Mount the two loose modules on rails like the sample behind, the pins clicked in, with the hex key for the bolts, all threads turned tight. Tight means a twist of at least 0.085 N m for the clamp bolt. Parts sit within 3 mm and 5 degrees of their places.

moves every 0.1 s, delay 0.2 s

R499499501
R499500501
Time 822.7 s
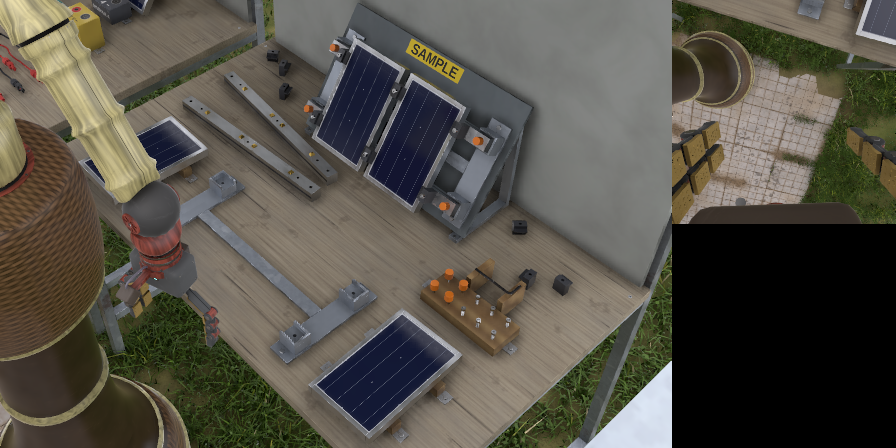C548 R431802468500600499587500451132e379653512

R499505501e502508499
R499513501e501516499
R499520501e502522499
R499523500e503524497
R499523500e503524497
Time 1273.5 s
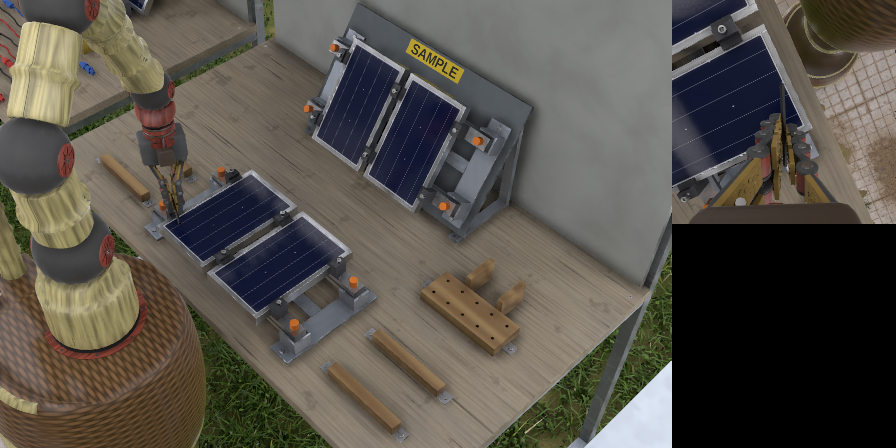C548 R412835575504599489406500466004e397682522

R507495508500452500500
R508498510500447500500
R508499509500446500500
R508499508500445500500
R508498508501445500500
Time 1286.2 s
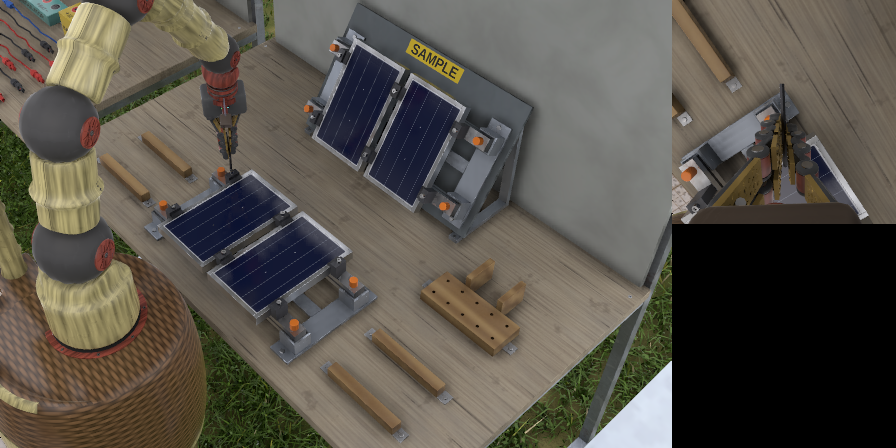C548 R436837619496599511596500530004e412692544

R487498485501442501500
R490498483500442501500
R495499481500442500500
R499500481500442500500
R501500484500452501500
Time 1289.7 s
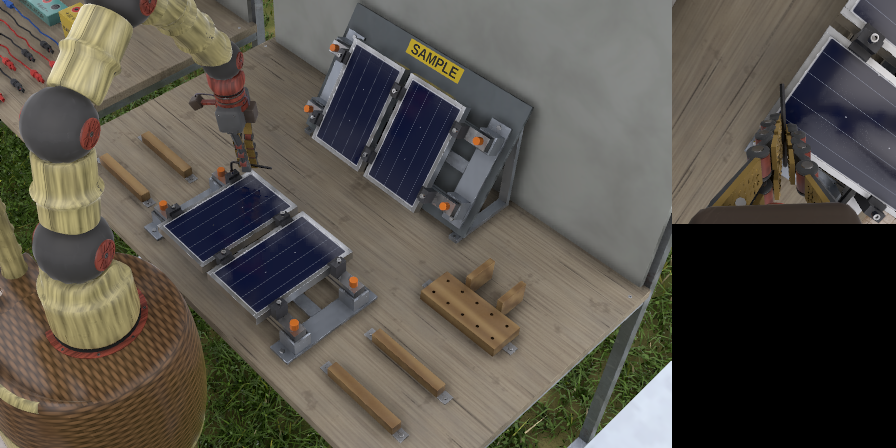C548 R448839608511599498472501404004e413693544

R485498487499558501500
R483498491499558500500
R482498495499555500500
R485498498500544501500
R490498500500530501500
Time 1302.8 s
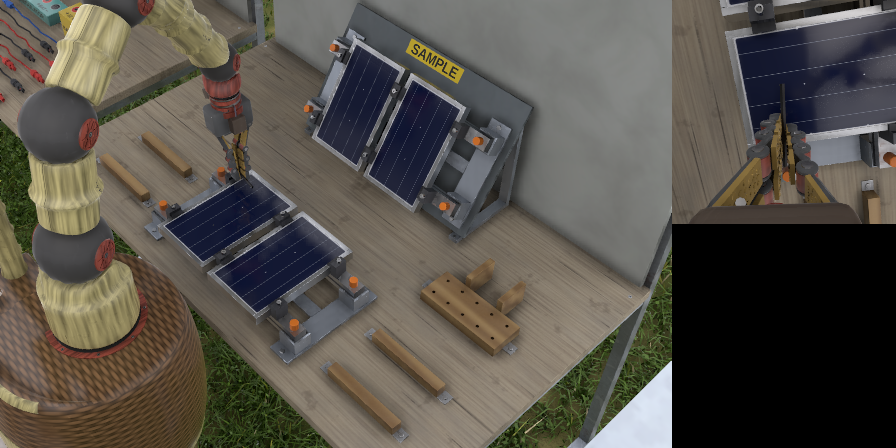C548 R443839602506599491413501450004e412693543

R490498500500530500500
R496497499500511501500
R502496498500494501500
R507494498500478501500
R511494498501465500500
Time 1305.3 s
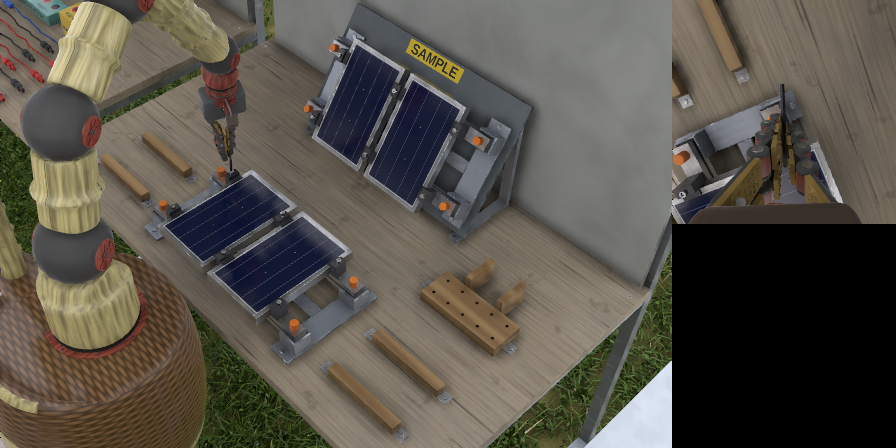C548 R435837619495599510588500547004e412692545

R492498482500442501500
R496499480501442501500
R499500481501445500500
R502501485500457500500
R502501491500472500500
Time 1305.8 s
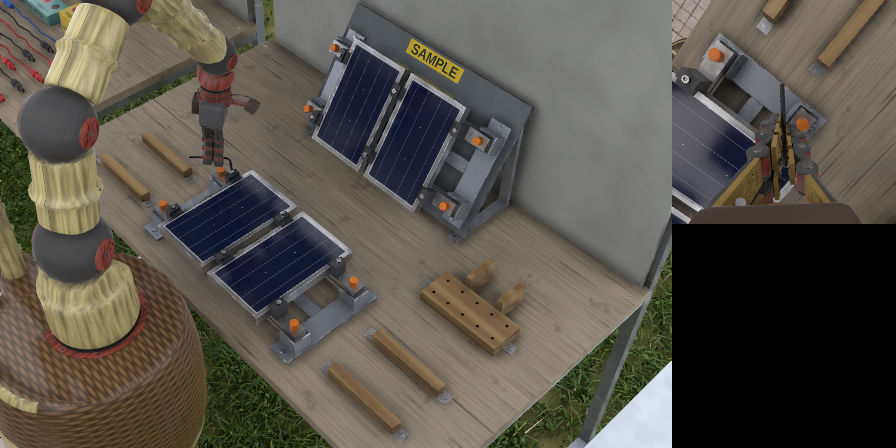C548 R430837611488599500500500600004e412692544

R501501496500489500500
R500501498500500500500
R499501499500504500500
R499501500500505500500
hold
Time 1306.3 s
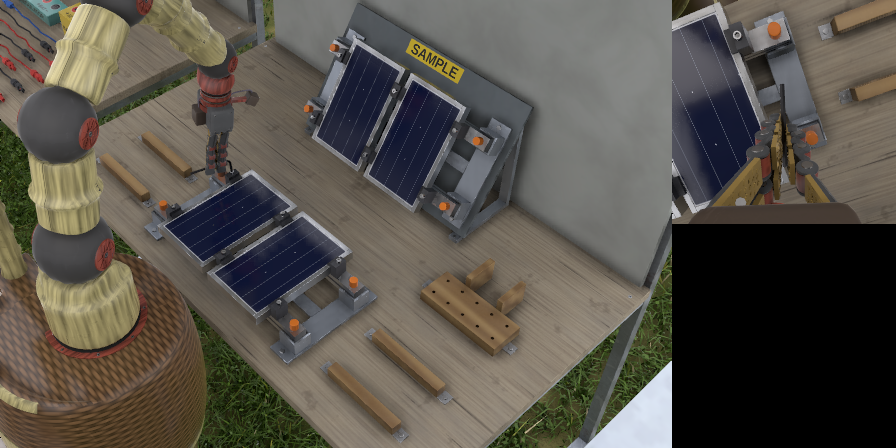C548 R430839607490599495458500591004e412693544

R500499499
hold
hold
R499499503500514500500
R498499508500530500500
R500499512500544500500
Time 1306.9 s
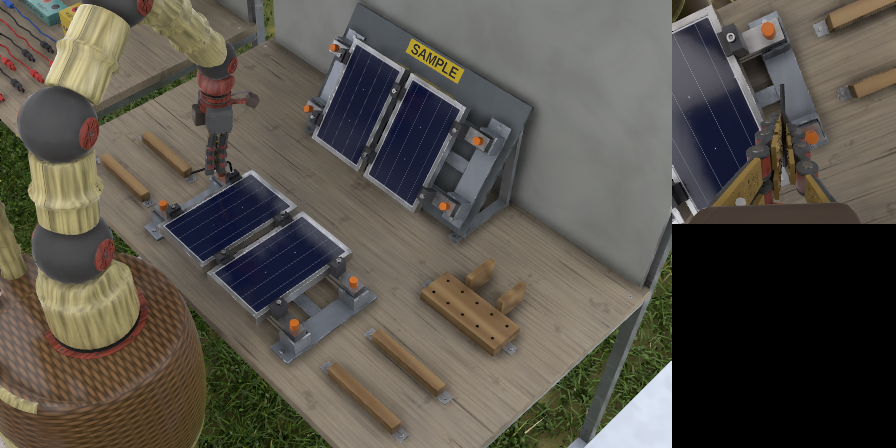C548 R430839608489599496462500593004e412693545

R502499515500553500500
R506499516500557499500
R510499515500557499500
R513499512501556499500
R515499509501556499500
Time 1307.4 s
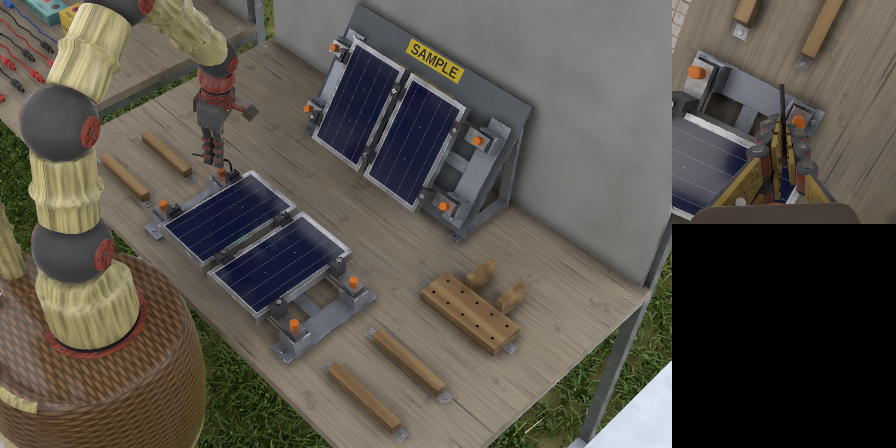C548 R431839615490599504543501591004e412694546

R517499505501554499500
R517499501500553499500
R517499498500552499500
R517499494500552499500
R516498491500552499500
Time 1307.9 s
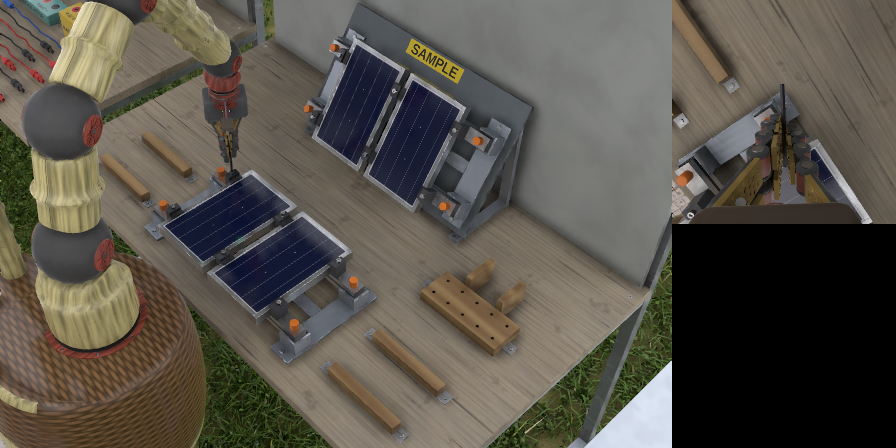C548 R438839620498599511600501509004e413693546

R514499488499552499500
R512499486499552499500
R509498483499552499500
R506498482499553499500
R503499480499555500500
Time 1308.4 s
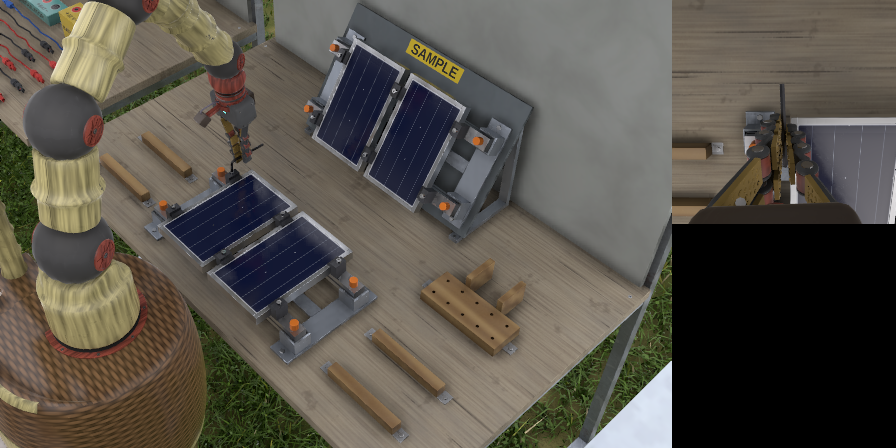C548 R446840617507599508570501429004e414693546

R499499480499556500500
R495498480499557500500
R491498481499558500500
R488498484499558500500
R486498487499556501500
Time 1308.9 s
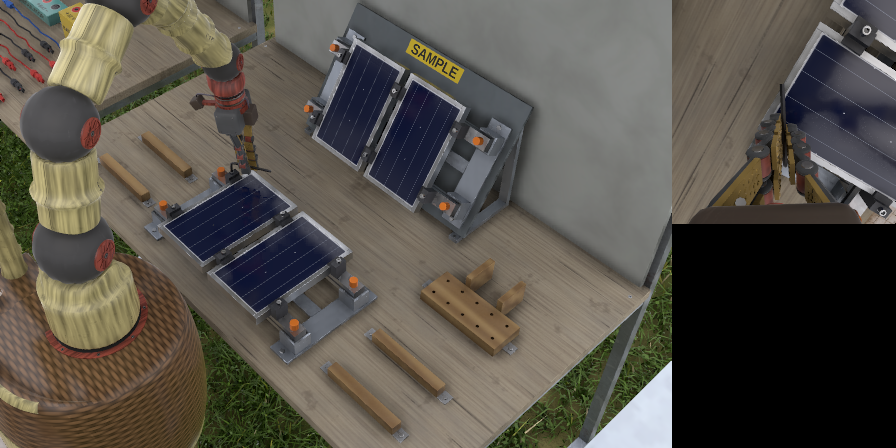C548 R448840607511599497465501406004e413693544

R485499490499551501500
R486499494499545501500
R487499496500538500500
R489499498500531500500
R491499499500524501500
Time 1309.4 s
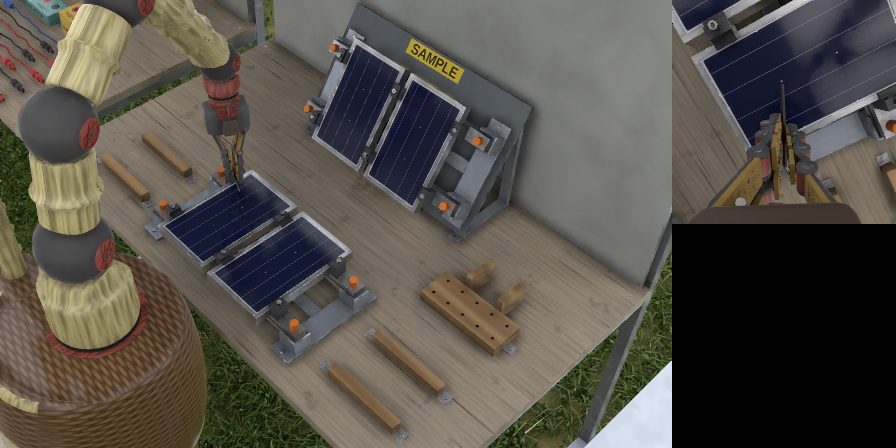C548 R441839601503599489403500476004e412693544

R494499499500517501500
hold
R498499499501503500500
hold
hold
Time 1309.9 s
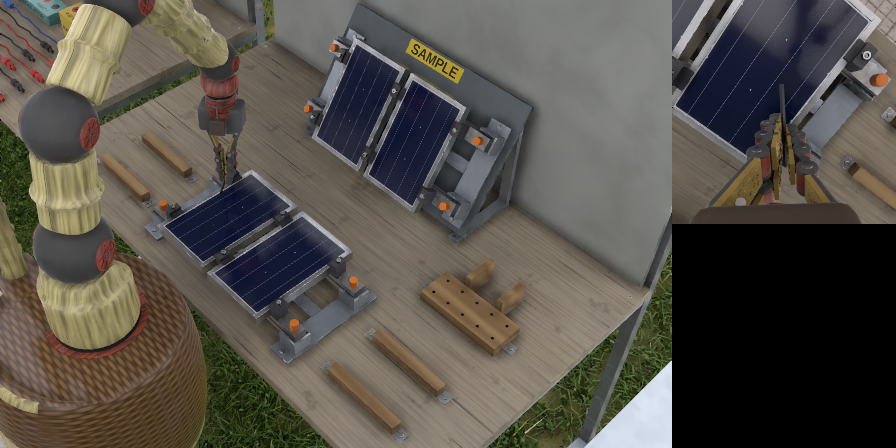C548 R438839601499599488401500514004e412693544

R501499499500495501500
R503498498500490501500
R502497498
R500496498501498500500
R500494498501498500500
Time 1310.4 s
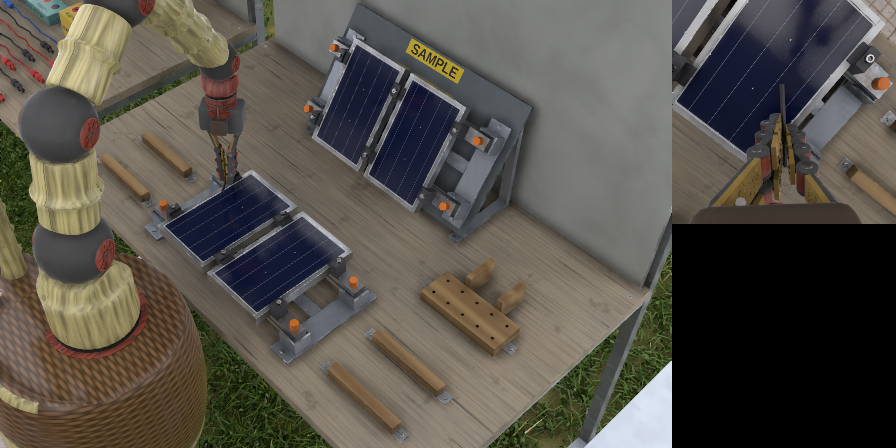C548 R438839601499599488400500508004e412693544

R501493498500496500500
R501492499
R501490500
R501483500501498500500
R502476498501492500500
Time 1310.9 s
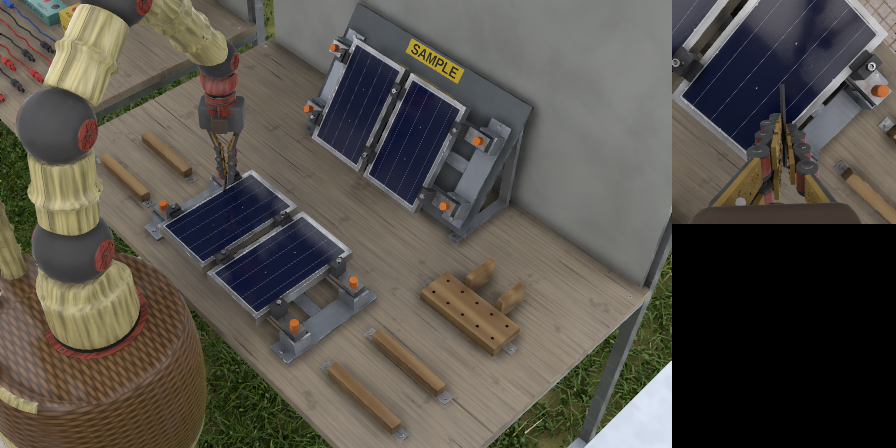C548 R438837601500599488400500504004e412692543

R504479494500477500500
R506487491500461500500
R507495490500451500500
R508498489500447500500
R509499488500446500500
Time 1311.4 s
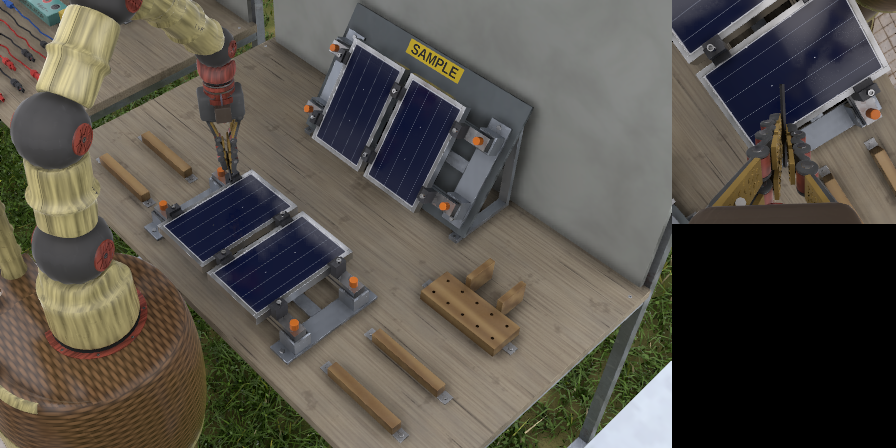C548 R440829599503599490404500470004e410687537

R509498489500446500500
R508498489500445500500
R508499489500446500500
R508499489500448500500
R507498490500449500500
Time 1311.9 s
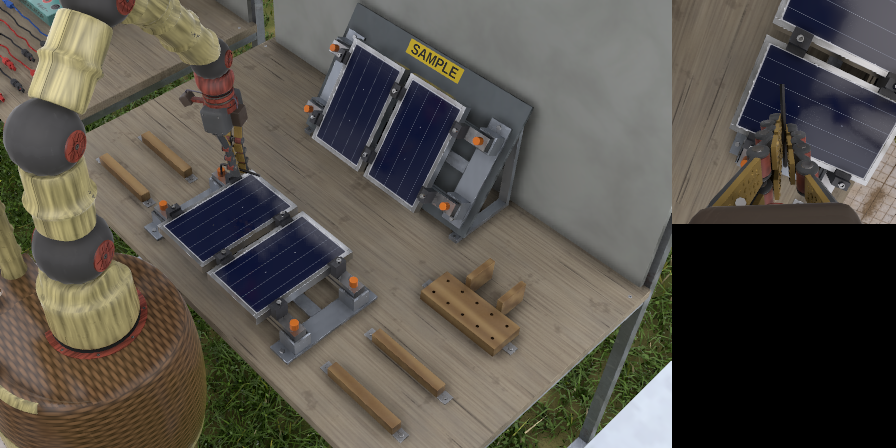C548 R445829594511599497474500403004e408684530

R507498491500451500500
R506499491500454500500
R506499490500455500500
R506499490500454500500
R507498491500454500500
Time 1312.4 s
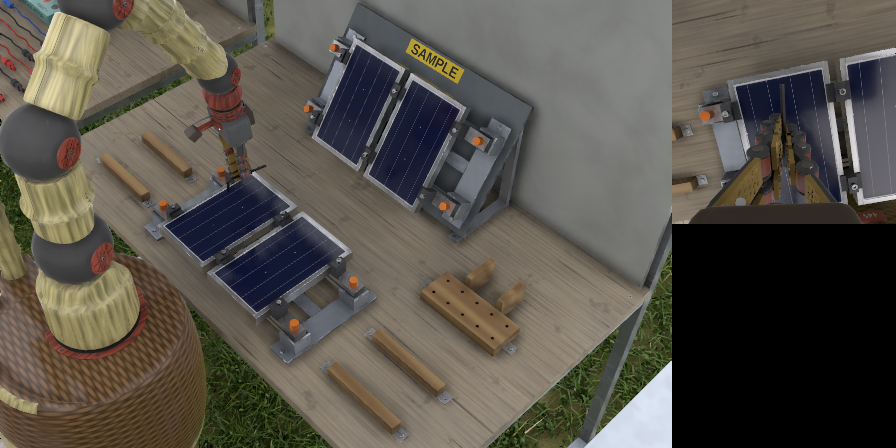C548 R448829590509599506556500417004e410681525

R507499491500454500500
R506499490500454500500
R506499490500453500500
R506498489500451500500
R507499489500449500500
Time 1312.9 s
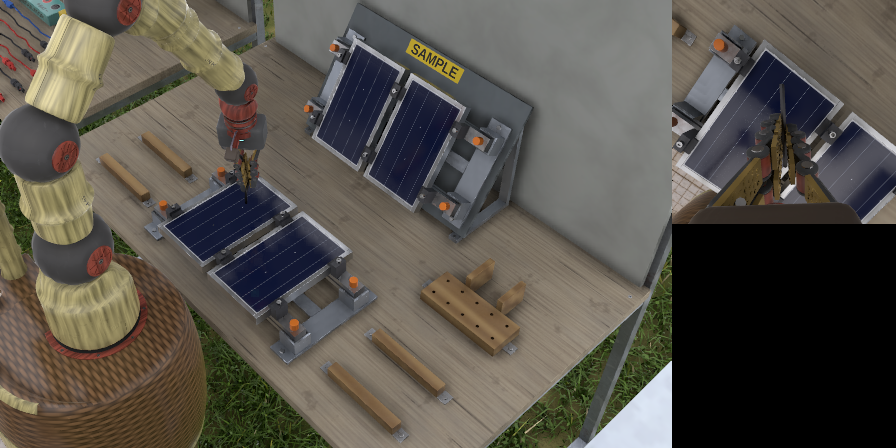C548 R452829585501599511600500496004e413681522

R508499489500447500500
R508499488500446500500
R507498489501445500500
R507499488500445500500
R507499488500445500500
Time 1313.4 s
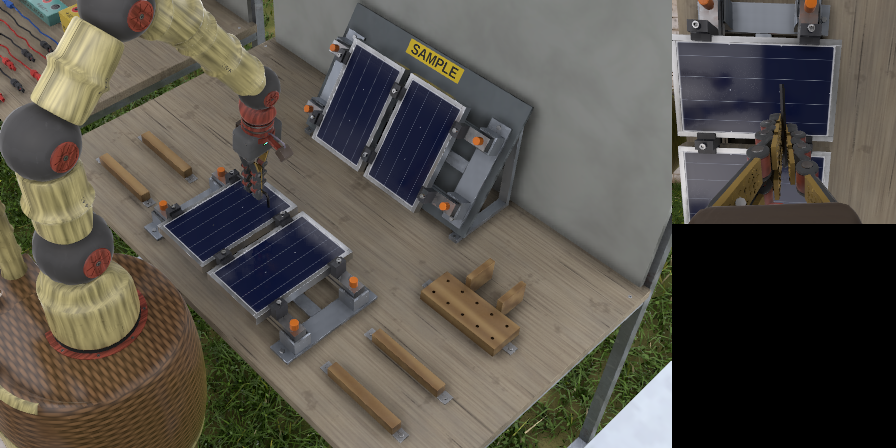C548 R456830580491599507560500580004e418683521

R507499488500446500500
R508498489501449500500
R507502490500457500500
R504509493500472500500
R501511496500486500500
